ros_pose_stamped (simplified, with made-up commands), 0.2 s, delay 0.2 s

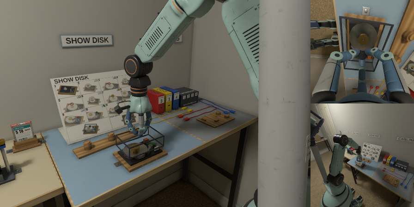R 417 111 106, 1 1 -100, 92 -39 0, 16, tips 0 -15 146, 13 8 146, -15 8 146. Base. Camera -146 457 464, 75 -56 -35, -60 -80 0
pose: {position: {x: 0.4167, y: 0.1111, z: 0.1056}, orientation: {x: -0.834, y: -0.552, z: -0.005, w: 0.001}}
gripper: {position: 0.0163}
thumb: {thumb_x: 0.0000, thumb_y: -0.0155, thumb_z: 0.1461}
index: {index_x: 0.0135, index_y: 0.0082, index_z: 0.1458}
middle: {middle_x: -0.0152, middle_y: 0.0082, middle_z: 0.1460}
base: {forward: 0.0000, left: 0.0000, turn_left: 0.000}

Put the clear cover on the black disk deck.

pose: {position: {x: 0.4172, y: 0.1097, z: 0.0959}, orientation: {x: -0.830, y: -0.558, z: -0.005, w: 0.001}}
gripper: {position: 0.0014}
thumb: {thumb_x: 0.0000, thumb_y: -0.0041, thumb_z: 0.1408}
index: {index_x: -0.0012, index_y: -0.0004, index_z: 0.1376}
middle: {middle_x: 0.0001, middle_y: -0.0011, middle_z: 0.1370}
